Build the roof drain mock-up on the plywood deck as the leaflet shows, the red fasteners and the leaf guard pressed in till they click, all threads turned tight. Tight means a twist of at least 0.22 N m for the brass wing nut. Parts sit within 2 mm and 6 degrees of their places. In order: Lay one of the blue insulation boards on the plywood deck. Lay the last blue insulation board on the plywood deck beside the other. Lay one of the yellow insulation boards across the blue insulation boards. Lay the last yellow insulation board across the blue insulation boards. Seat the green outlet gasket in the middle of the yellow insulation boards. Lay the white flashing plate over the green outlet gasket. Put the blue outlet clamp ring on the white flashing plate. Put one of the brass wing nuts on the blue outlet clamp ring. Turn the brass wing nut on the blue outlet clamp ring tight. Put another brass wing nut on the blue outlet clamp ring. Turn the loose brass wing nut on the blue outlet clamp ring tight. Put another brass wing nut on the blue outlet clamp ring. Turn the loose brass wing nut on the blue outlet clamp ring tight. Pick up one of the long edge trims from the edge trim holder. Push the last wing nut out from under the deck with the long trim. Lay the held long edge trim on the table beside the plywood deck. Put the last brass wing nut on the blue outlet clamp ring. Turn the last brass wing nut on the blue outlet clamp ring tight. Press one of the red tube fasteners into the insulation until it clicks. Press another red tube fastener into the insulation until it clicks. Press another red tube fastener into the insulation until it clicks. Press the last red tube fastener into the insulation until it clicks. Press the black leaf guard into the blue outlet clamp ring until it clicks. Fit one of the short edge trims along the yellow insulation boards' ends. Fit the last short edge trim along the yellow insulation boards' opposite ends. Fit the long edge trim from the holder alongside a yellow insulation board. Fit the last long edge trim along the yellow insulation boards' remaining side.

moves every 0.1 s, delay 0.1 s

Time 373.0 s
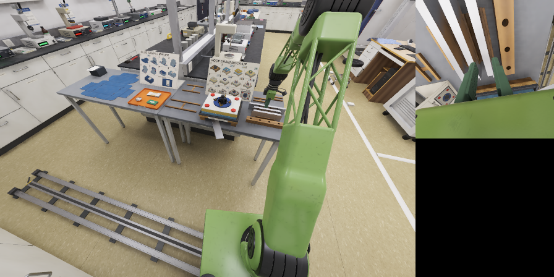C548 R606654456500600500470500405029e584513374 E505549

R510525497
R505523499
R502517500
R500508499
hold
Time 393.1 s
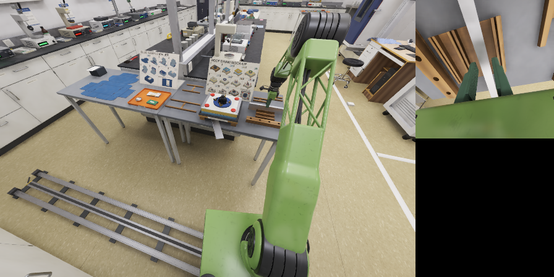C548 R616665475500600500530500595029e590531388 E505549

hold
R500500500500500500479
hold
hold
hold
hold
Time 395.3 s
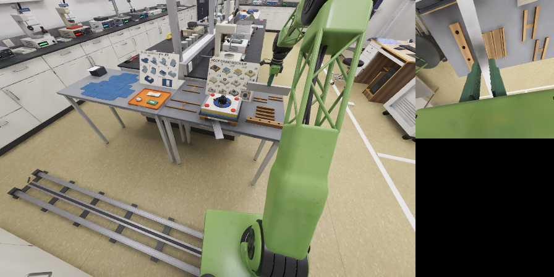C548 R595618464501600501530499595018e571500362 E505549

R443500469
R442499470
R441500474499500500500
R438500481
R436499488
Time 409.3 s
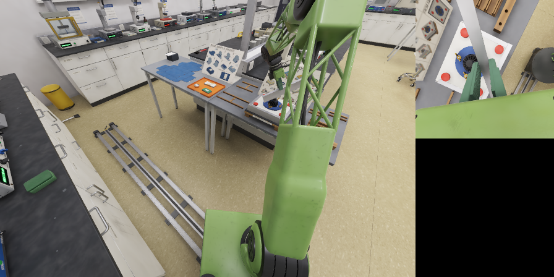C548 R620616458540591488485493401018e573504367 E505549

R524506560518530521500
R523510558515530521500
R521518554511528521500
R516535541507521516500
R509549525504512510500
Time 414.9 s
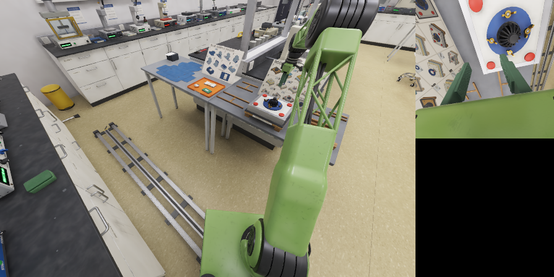C549 R630622481500600500434500425060e594521378 E505549

done
